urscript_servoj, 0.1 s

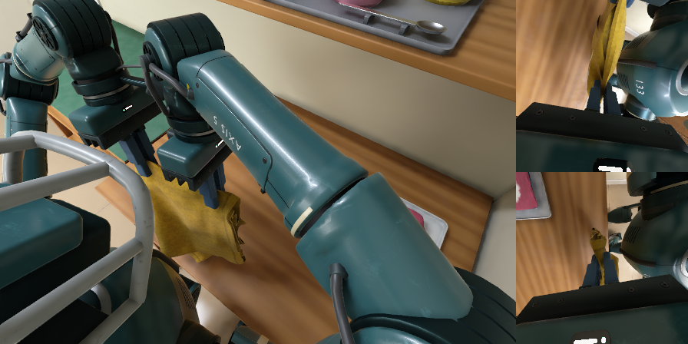R joints 160 19 -111 95 -19 104 155, 254 -66 1145, -15 -10 -98, -99 -2 16, 8. L joints 124 31 -65 104 143 -104 7, 248 66 1143, -15 -25 -96, -99 -2 16, 7. Torso joints 251. Base. Camera 105 -229 1492, 51 30 -81, 49 -87 -1
servoj([2.7975, 0.3330, -1.9289, 1.6611, -0.3377, 1.8166, 2.7102]) # right
rq_move(236) # right
servoj([2.1641, 0.5462, -1.1333, 1.8186, 2.4938, -1.8070, 0.1251]) # left
rq_move(239) # left
set_torso([0.251])
set_base([0.000, 0.000, 0.0000])

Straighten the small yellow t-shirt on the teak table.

servoj([2.7812, 0.3126, -1.9464, 1.6691, -0.3318, 1.7833, 2.7425]) # right
rq_move(237) # right
servoj([2.1180, 0.5630, -1.1337, 1.8272, 2.4763, -1.8234, 0.0672]) # left
rq_move(246) # left
